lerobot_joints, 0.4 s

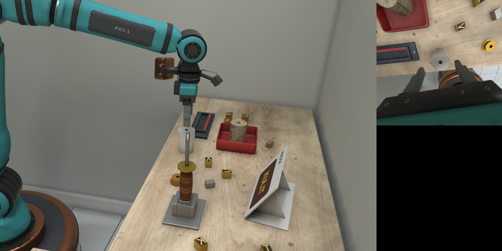R joints 3 4 102 0 74 -169, 688 -32 120, 0 0 -100, -25 -97 0, 72. Camera 510 -1026 614, 16 87 -46, 99 -16 3
{"j1.pos": 2.9, "j2.pos": 3.9, "j3.pos": 101.8, "j4.pos": -0.1, "j5.pos": 74.3, "j6.pos": -168.6, "grip.pos": 66}

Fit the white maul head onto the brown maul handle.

{"j1.pos": 3.1, "j2.pos": 3.5, "j3.pos": 102.8, "j4.pos": 0.0, "j5.pos": 73.5, "j6.pos": -168.3, "grip.pos": 66}
